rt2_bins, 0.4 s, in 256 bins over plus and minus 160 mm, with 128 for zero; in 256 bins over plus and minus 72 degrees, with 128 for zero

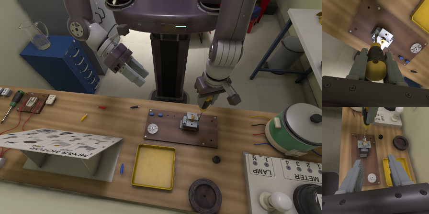R 399 -38 324, 25 75 -62, 92 1 38, 50. L 417 189 242, 1 0 -100, 38 -92 1, 33. Base. Camera 739 89 738, -49 -10 -87, -14 99 -4

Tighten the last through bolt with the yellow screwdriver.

0 127 128 128 128 128 128 118 127 127 129 127 128 213 255 128 128 128
